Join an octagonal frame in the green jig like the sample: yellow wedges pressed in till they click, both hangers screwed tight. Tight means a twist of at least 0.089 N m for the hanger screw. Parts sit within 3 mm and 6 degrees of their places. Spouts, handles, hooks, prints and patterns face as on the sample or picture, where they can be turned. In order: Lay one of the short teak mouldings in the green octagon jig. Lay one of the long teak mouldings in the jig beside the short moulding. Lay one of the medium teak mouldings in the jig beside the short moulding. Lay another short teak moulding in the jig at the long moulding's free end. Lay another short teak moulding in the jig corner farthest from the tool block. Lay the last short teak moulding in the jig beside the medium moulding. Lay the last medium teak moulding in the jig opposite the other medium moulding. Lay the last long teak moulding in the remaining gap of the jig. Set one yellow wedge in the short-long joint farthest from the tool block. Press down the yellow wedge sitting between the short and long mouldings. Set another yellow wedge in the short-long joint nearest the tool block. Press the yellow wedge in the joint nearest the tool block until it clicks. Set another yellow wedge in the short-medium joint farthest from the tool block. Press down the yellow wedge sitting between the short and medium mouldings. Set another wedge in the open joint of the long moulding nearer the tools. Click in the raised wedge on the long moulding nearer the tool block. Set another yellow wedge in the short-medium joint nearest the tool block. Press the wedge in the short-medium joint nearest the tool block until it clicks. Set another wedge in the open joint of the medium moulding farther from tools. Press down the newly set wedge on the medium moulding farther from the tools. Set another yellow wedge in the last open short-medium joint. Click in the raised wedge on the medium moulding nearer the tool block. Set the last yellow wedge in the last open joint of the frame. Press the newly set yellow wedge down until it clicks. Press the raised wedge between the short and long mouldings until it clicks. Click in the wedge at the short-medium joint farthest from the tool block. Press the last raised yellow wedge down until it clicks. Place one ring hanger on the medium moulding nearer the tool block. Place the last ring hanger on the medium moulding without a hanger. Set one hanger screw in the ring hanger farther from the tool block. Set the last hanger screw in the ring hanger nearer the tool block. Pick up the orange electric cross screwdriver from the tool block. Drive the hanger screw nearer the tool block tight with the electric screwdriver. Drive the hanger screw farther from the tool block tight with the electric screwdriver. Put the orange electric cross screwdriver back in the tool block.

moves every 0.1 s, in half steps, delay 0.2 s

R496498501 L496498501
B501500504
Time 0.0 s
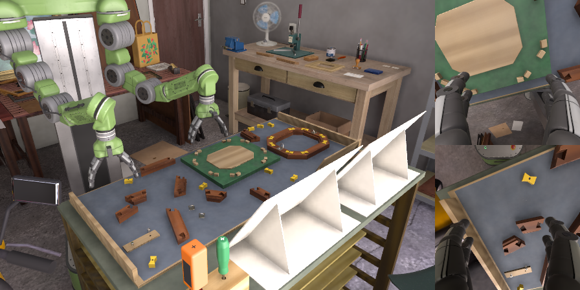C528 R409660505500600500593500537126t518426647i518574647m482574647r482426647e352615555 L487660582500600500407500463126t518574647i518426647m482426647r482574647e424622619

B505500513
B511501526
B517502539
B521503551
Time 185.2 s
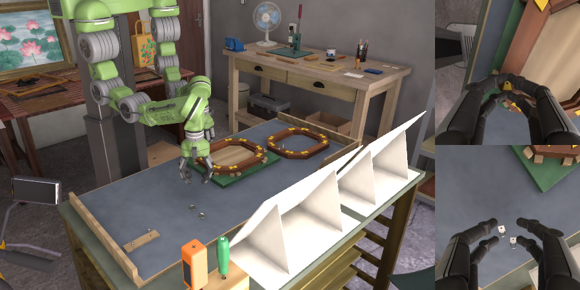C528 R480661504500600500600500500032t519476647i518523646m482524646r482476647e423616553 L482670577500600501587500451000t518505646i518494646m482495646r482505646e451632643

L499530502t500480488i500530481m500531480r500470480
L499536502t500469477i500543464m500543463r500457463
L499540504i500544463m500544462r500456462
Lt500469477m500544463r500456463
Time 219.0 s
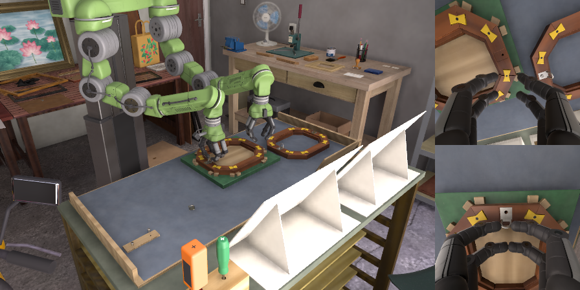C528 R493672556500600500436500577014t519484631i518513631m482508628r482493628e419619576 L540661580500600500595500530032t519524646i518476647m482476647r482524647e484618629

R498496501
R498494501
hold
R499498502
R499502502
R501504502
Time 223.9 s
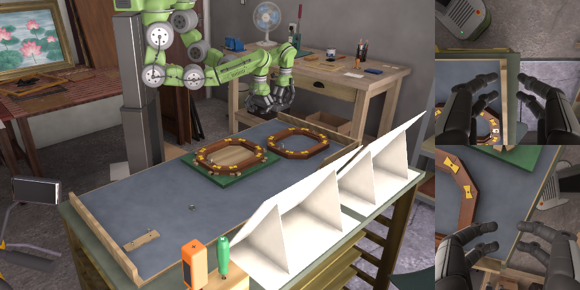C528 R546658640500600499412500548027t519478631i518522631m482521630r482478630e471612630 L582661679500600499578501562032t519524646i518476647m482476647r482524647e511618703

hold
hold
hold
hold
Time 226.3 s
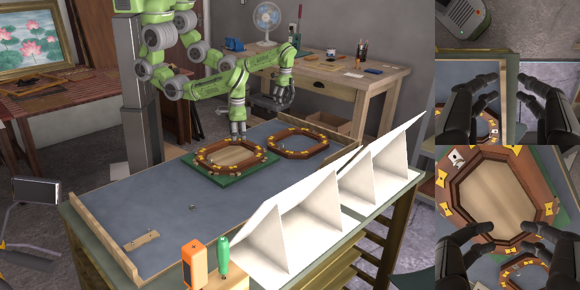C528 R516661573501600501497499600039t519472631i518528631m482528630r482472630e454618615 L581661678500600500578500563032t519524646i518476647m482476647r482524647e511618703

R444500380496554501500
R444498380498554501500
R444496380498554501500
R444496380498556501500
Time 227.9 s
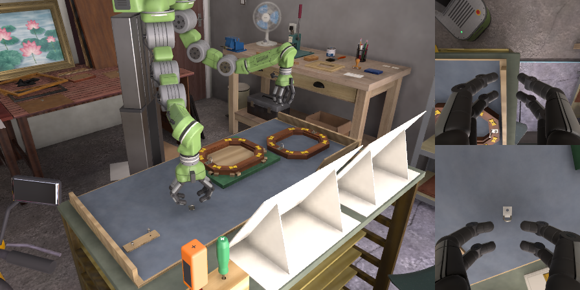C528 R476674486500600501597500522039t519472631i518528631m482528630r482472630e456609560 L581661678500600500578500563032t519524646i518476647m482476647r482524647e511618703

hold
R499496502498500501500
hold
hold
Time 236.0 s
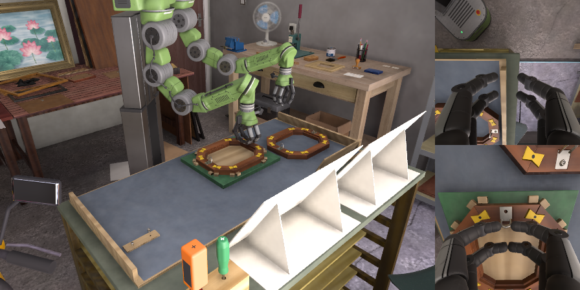C528 R527671585499600500565500424014t519483631i518513631m482508628r482492628e462635615 L581661678500600500578500563032t519524646i518476647m482476647r482524647e511618703

R497500497e500494500
R498502499e500496500
R498506501e500500500
R498504501e498496501 Le502500499
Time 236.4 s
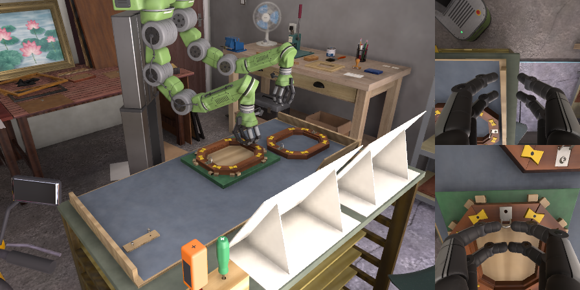C528 R527671585499600500564500423014t519483631i518513631m482508628r482492628e461635615 L581661678500600500578500563032t519524646i518476647m482476647r482524647e511618703

Re500498500
R496500501
hold
hold
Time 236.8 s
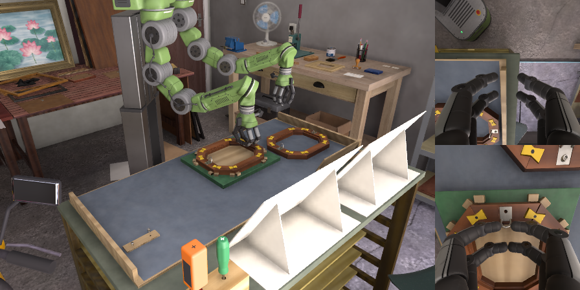C528 R527672584499600500564500423014t519483631i518513631m482508628r482492628e461634616 L581661678500600500578500563032t519524646i518476647m482476647r482524647e511618703

R498496501
R499492502
R499494502499498498500
R498498501500496500500
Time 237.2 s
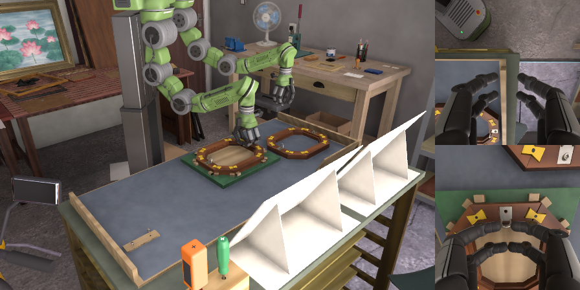C528 R527673584499600500564500423014t519483631i518513631m482508628r482492628e461634616 L581661678500600500578500563032t519524646i518476647m482476647r482524647e511618703

R498502501
R498502501
hold
R498500501
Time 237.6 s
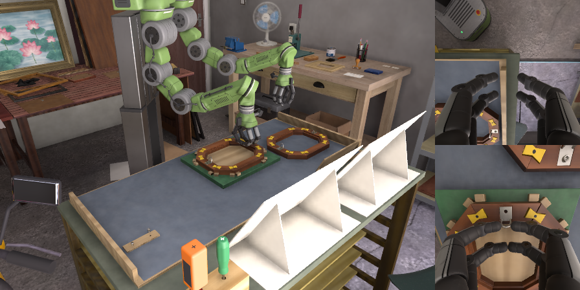C528 R527672584499600500566500424014t519483631i518513631m482508628r482492628e461634616 L581661678500600500578500563032t519524646i518476647m482476647r482524647e511618703

hold
hold
Rt500503498i500494497
R499496502t500501499i500498499
Rt500499500i500501500m500501500r500499500
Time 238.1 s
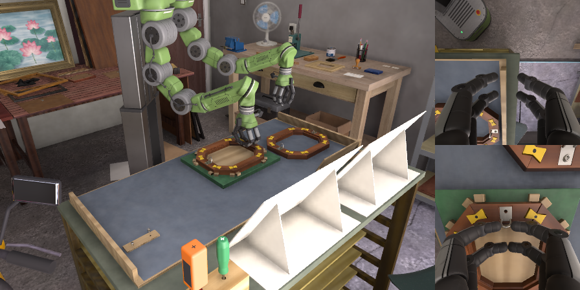C528 R527673584499600500566500424014t519483631i518513631m482508628r482492628e461634616 L581661678500600500578500563032t519524646i518476647m482476647r482524647e511618703

Rt500498500i500502500m500502500r500498500
Rt500498500i500503500m500503500r500497500
Rt500497500i500503500m500503500r500497500
Rt500494500i500507500m500511502r500489502
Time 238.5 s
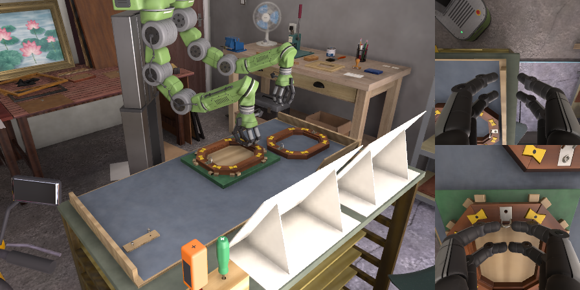C528 R527672584499600500566500425016t519482631i518514631m482509628r482491628e461634616 L581661678500600500578500563032t519524646i518476647m482476647r482524647e511618703

Rt500496500m500511502r500489502
Rt500498500r500490502
Rt500501500m500505501
Le508510498
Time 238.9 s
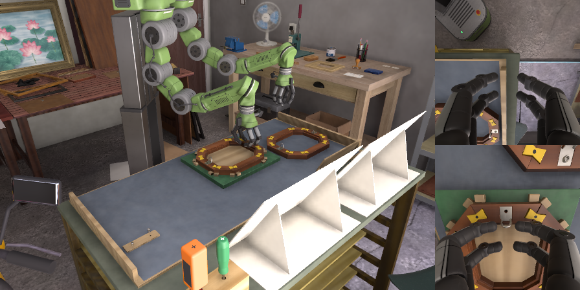C528 R527672584499600500566500424027t519477631i518520631m482518630r482482630e461634616 L581661678500600500578500563032t519524646i518476647m482476647r482524647e511618703

R496492501
R496480501
R498458501499500498500m500501500
R498438501
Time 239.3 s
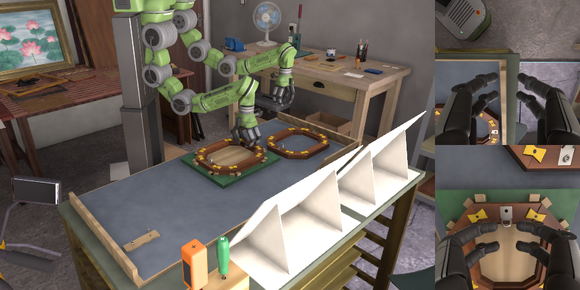C528 R527672584499600500566500425027t519478631i518521631m482521630r482479630e461635615 L581661678500600500578500563032t519524646i518476647m482476647r482524647e511620703

R498434501
R498448501
R499472502
R499488502e500476500 Le502500499
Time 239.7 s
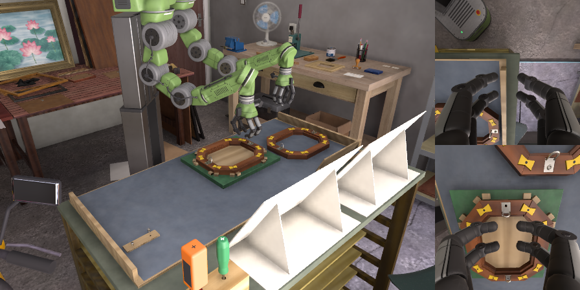C528 R527660584500600500566500424027t519478631i518522631m482522630r482479630e462627615 L581661678500600500578500563032t519524646i518476647m482476647r482524647e512619703

hold
hold
hold
B501497494
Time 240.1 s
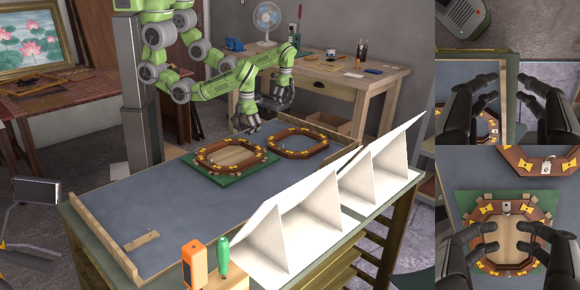C528 R527658584500600500566500425027t519478631i518522631m482522630r482479630e461622615 L582661678500600500578500563032t519524646i518476647m482476647r482524647e512619703

B503488479
B505477460
R497502490 B506469447
B507468445
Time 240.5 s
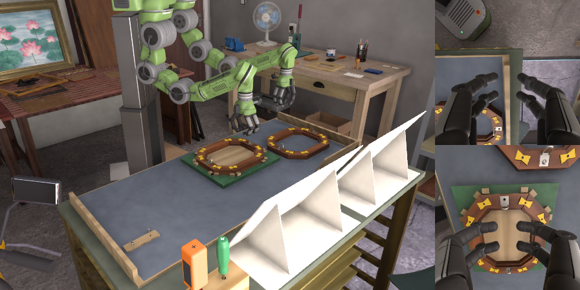C528 R524657580500600499563499422027t519478631i518522631m482522630r482479630e460622613 L582661671500600499580501560032t519524646i518476647m482476647r482524647e512620700

B506473454
B504484472
hold
hold
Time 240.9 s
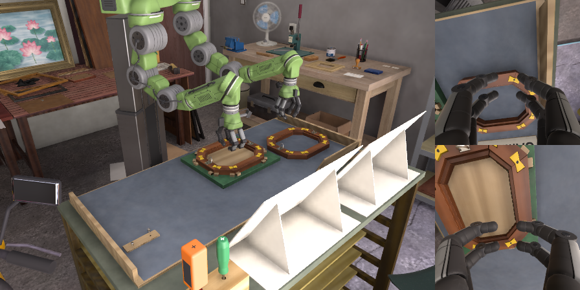C528 R509659551500600501551501414027t519478631i518522631m482522630r482479630e451622596 L579661633500600501588500548032t519524646i518476647m482476647r482524647e515619675

hold
hold
hold
hold
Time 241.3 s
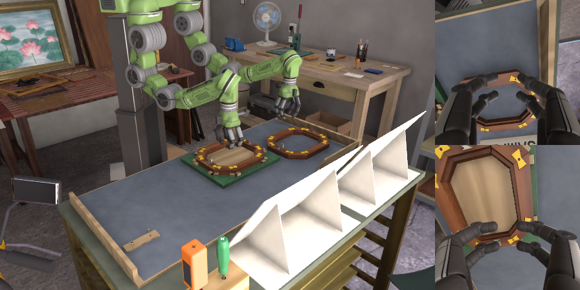C528 R508657554500600499551499414027t519478631i518522631m482522630r482479630e449622595 L579661636500600499588501547032t519524646i518476647m482476647r482524647e515620673

hold
hold
hold
hold
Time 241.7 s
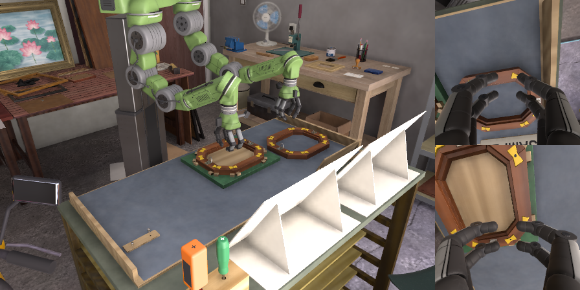C528 R508659551500600500551500414027t519478631i518522631m482522630r482479630e449622595 L579661633500600500588500547032t519524646i518476647m482476647r482524647e515619672

R493506496
R484516480500498500500e496502495
R470514460500494500500e490490492 Le502498499
R457506443500492500500e490484486 Le502502499
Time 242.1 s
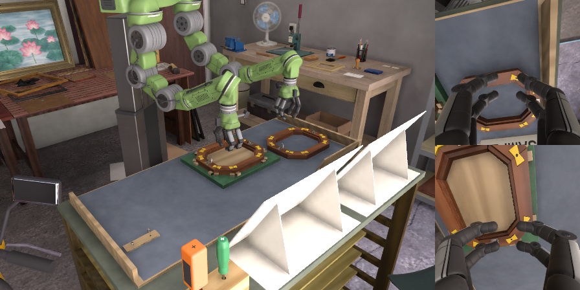C528 R507659551500600500551500414027t519478631i518522631m482522630r482479630e449623595 L579661635500600499588501547032t519524646i518476647m482476647r482524647e515620672

R444500424500490500500e492490477
R432496411500490500500e493490467
R425496400500488500500e493486460 Le502498499
R421498395498486501500e494488454
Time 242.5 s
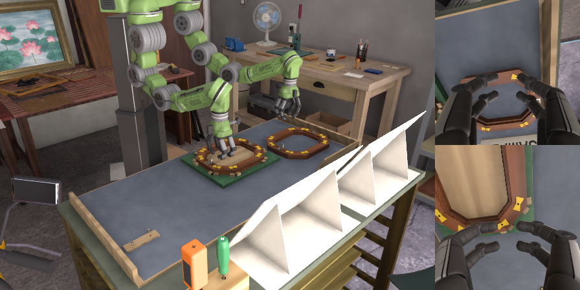C528 R498661538500600500556500417027t519478631i518522631m482522630r482479630e447621592 L579661634500600500588500547032t519524646i518476647m482476647r482524647e515620672

R421498393498486501500e495488445
R421498393498486501500e494486439
R423498393498488501500e494482433
R421498393498488501500e491480430
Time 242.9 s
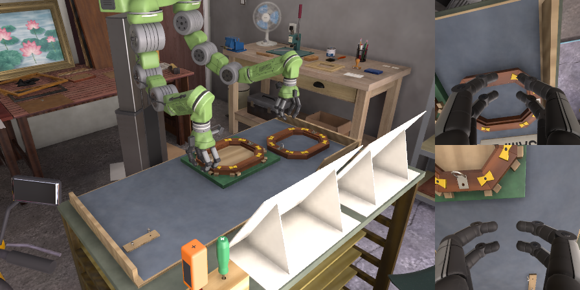C528 R483661517500600501563500422027t519478631i518522631m482522630r482479630e445618583 L579661634500600500588501547032t519524646i518476647m482476647r482524647e515620672

R421496393498486501500e490476424
R421498393498486501500e487472421
R423504395498486501500
R424514396496488499500
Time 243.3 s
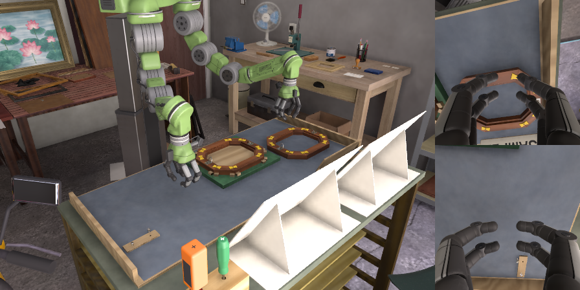C528 R467661494500600501570501429027t519478631i518522631m482522630r482479630e443613568 L579661634500600500588500547032t519524646i518476647m482476647r482524647e515620672

R433530406496488499500
R441548421496490501500
R457556441498492501500
R471556462
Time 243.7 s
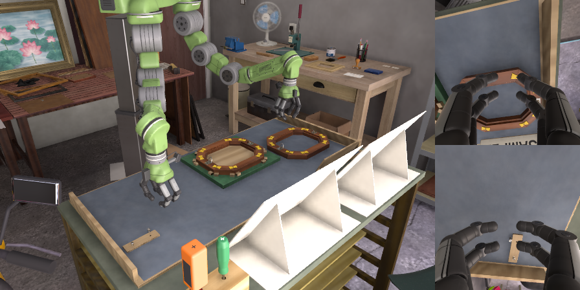C528 R452666474500600501576500435027t519478631i518522631m482522630r482479630e439608552 L579661634500600500588500547032t519524646i518476647m482476647r482524647e515620672

R486544481496498501500
R496528495496498501500
R501512502
hold
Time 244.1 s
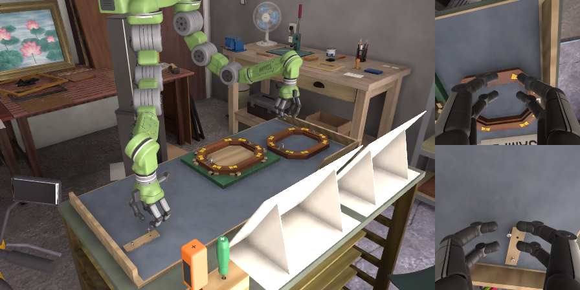C528 R446676466500600501578501437027t519478631i518522631m482522630r482479630e437607543 L579661634500600500588500547032t519524646i518476647m482476647r482524647e515620672

hold
hold
R501498502
hold
hold
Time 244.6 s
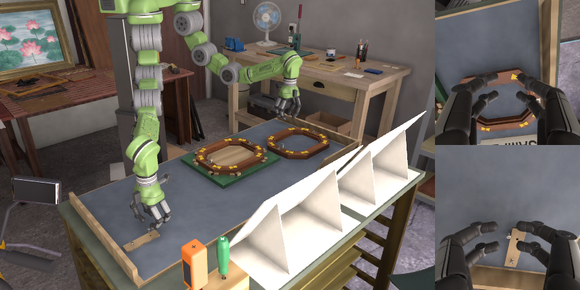C528 R446677466500600500578500438027t519478631i518522631m482522630r482479630e437608543 L579661634500600500588500547032t519524646i518476647m482476647r482524647e515620672

hold
hold
R499506502t500505499i500495499m500495500r500505500e501510498 Le505508496
R499514502
R501512502t500505500i500495500
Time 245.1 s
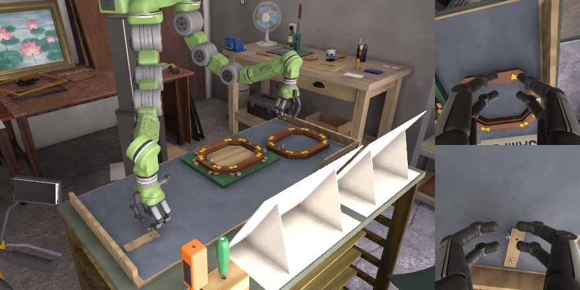C528 R446677466500600500578500438027t519478631i518522631m482522630r482479630e437608543 L579661634500600500588500547032t519524646i518476647m482476647r482524647e515620672

R500504500t500503500i500495500m500495500r500505500
R499508502i500495500m500495500r500505500
R499512504t500502500i500495500m500495500r500505500
Rt500503500i500495500m500495500r500505500
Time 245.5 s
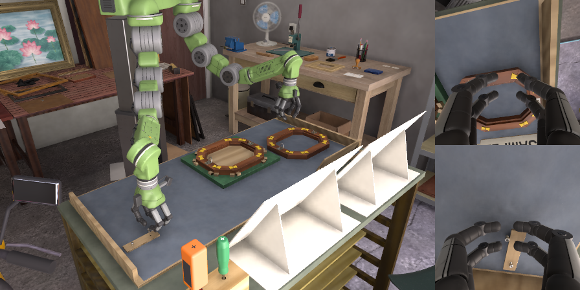C528 R447680466500600500578500438017t519484631i518516631m482517630r482484630e437609543 L579661634500600500588500547032t519524646i518476647m482476647r482524647e515621672

R499502504t500504500i500495500m500495500r500505500
Rt500504500i500495500m500495500r500505500
Rt500504500i500495500m500495500r500505500
Rt500504500i500495500m500500499r500500499
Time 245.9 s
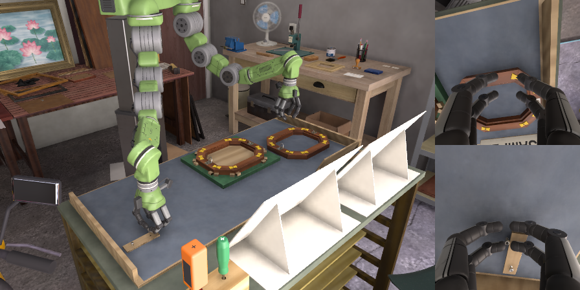C528 R447682466500600500578500438008t519487631i518511631m482511630r482489631e437610543 L579661634500600500588500547032t519524646i518476647m482476647r482524647e515621672

Rt500504500m500500499r500500499
Rt500504500m500500499r500500499
Rt500505500
Rt500501499i500497498m500498499r500502499
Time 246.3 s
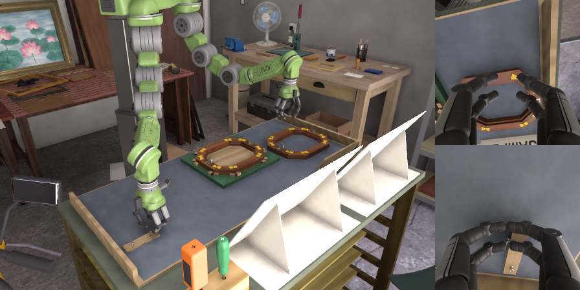C528 R447682466500600500578500438000t519491631i518505631m482510631r482490631e437610543 L579661634500600500588500547032t519524646i518476647m482476647r482524647e515621672

Rt500500498i500496497m500497498r500503498
Rt500501498i500494497m500495498r500505498
Ri500495498
R499494502
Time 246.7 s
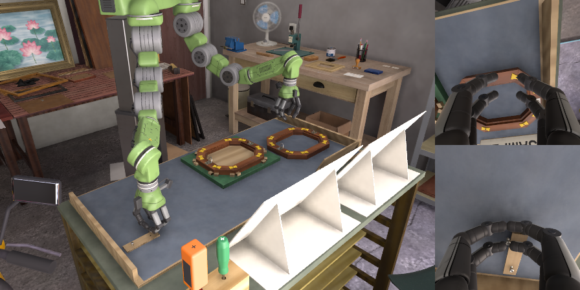C528 R447682466500600500578500438000t519492631i518505631m482510630r482490630e437610543 L579661634500600500588500547032t519524646i518476647m482476647r482524647e515621672

R499486502
R499472504
R505448511
R512426522i500497498
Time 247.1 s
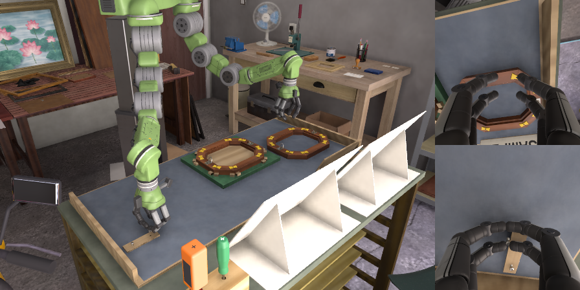C528 R447681466500600500578500438000t519492631i518504631m482510631r482491631e437610543 L579661634500600500588500547032t519524646i518476647m482476647r482524647e515621672

R523420539
R536426556t500502499
R553448579502498499500
R563470595
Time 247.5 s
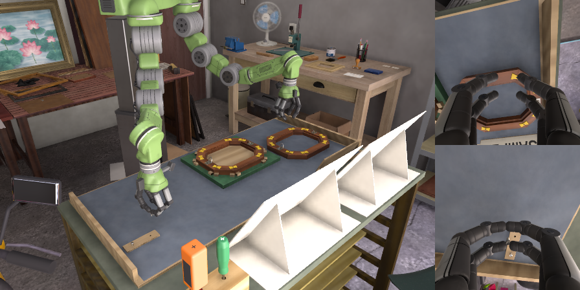C528 R450667471500600499578499438000t519492631i518504631m482510631r482491631e438609547 L579661634500600500588500547032t519524646i518476647m482476647r482524647e515621672

R570490605502496499500
R573496608t500501499e519520578 Le501500498
R574500610
R574498610502498501500i500498498
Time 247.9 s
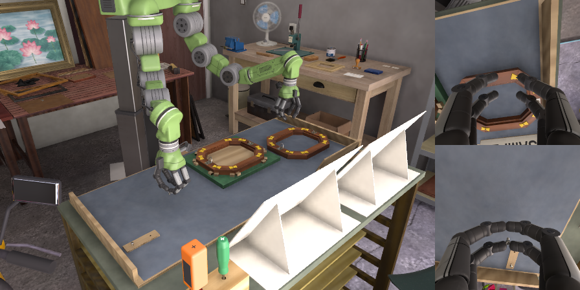C528 R463661489500600499579499439000t519492631i518504631m482510631r482491631e442613561 L579661634500600500588500547032t519524646i518476647m482476647r482524647e515621672

R574500610
R574500610502496499500
R574500610
R574500610502498499500
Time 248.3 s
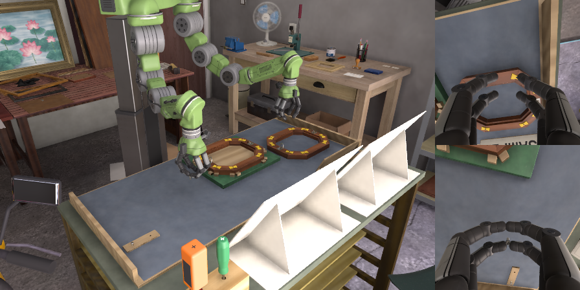C528 R478661511500600499580500440000t519492631i518504630m482510631r482491631e444617577 L579661634500600500588500547032t519524646i518476647m482476647r482524647e515622672

R574500612502498499500
R574500610502496499500e507506542
R574500610e510504537
R574500610502498499500e512504530
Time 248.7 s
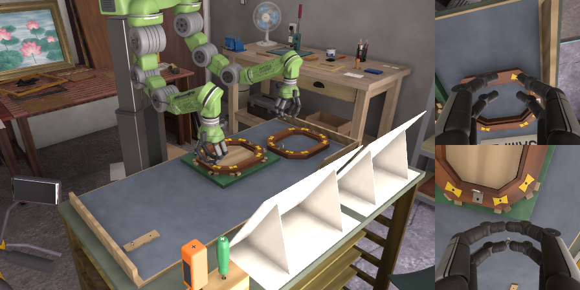C528 R494661533500600499581499442000t519492630i518505630m482510631r482491631e445621589 L579661634500600500588500547032t519524646i518476647m482476647r482524647e515622672

R576500610502498499500e516498527
R574500610502496499500e521496523
R574500610e526500520
R574500610e532506518
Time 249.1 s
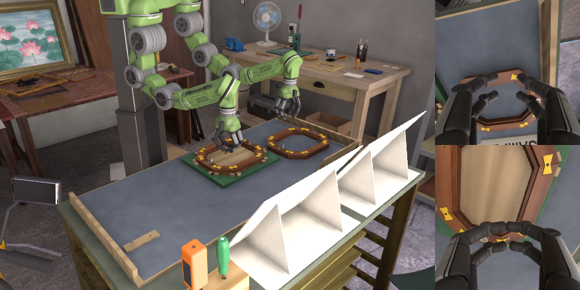C528 R509661555500600499582500443000t519492630i518505630m482510631r482491631e447621596 L579661634500600500588500547032t519524646i518476647m482476647r482524647e515621672

R574498610501498498500e540502516
R573498607501496498500
R566500598
R556500584502498499500
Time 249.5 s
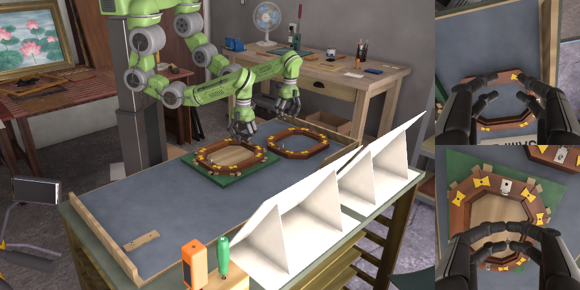C528 R524661577500600499583500445000t519492630i518505630m482510631r482491631e453621600 L579661634500600500588500547032t519524646i518476647m482476647r482524647e515622672

R541506566
R529514546
R516528527
R505538511
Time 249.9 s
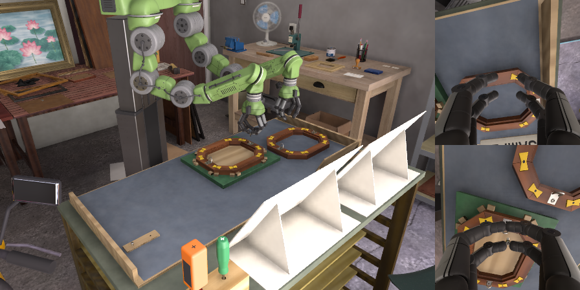C528 R535662592499600499584500446000t519492630i518505630m482510631r482491631e462621604 L579661634500600500588500547032t519524646i518476647m482476647r482524647e515622672

R499536502
R498524501501498498500
hold
R498504501
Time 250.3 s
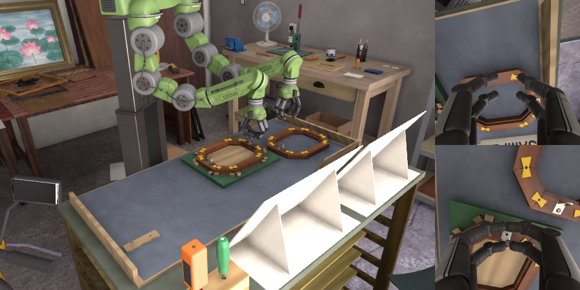C528 R537669594499600500584500446000t519492630i518505630m482510631r482491631e463626605 L579661634500600500588500547032t519524646i518476647m482476647r482524647e515622672

hold
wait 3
R496498499
hold
R498498499
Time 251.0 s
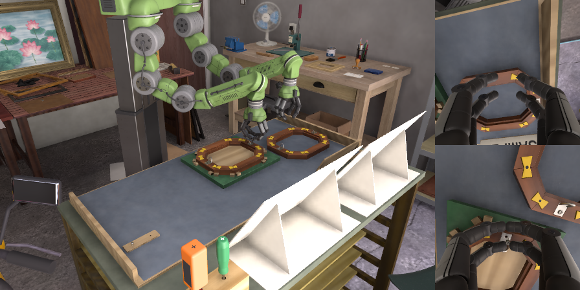C528 R537670594500600500585500447000t519492630i518505630m482510631r482491631e462627605 L579661634500600500588500547032t519524646i518476647m482476647r482524647e515622672

hold
hold
hold
hold
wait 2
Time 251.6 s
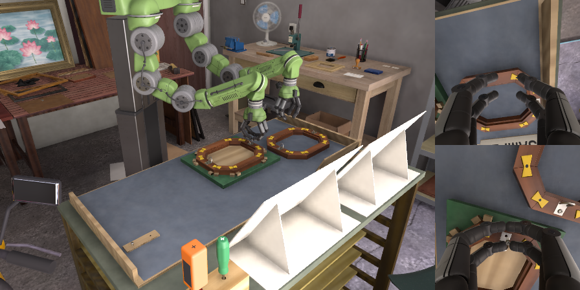C528 R537670594500600500585500447000t519492630i518505630m482510631r482491631e462627605 L579661634500600500588500547032t519524646i518476647m482476647r482524647e515622672

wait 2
R496502501
hold
R495504504
hold
R497502503
hold
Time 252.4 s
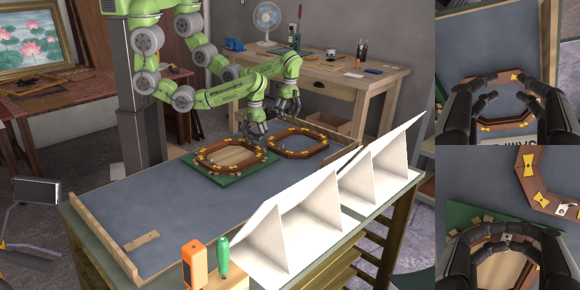C528 R536671594500600500585500447000t519492630i518505630m482510631r482491631e462627605 L579661634500600500588500547032t519524646i518476647m482476647r482524647e515622672

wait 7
R498500501
hold
R498502501
R498504501
R496506501
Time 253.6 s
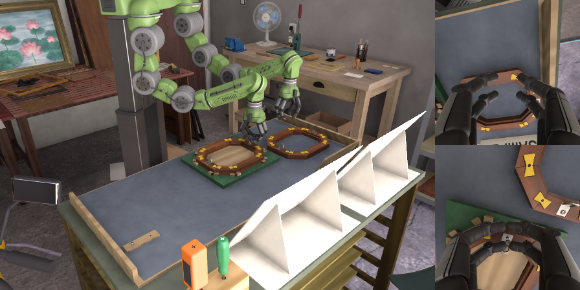C528 R536672594500600500585500447000t519492630i518505630m482510631r482491631e462627605 L579661634500600500588500547032t519524646i518476647m482476647r482524647e515622672

R498506501
hold
hold
hold
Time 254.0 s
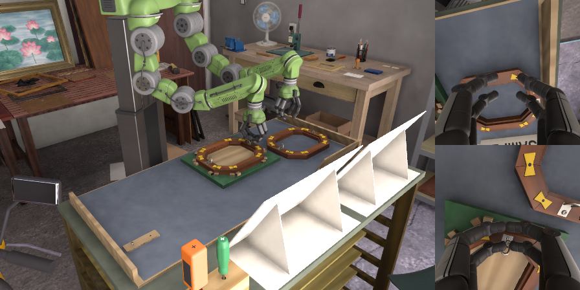C528 R536672594500600500585500447000t519492630i518505630m482510631r482490631e462628605 L579661634500600500588500547032t519524646i518476647m482476647r482524647e515622672

R498498501
R498494501
R498494499m500496498
hold
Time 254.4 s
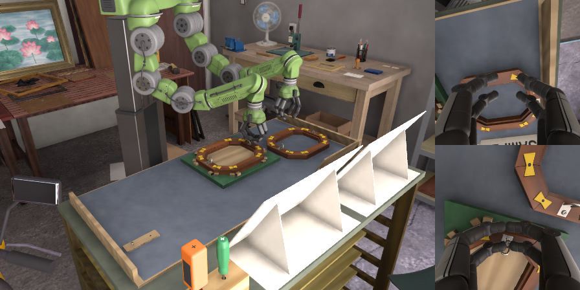C528 R536672594500600500585500447000t519492630i518505630m482510631r482490631e462628605 L579661634500600500588500547032t519524646i518476647m482476647r482524647e515622672

R496500499
R496502499r500504498
R496504501
R498506501
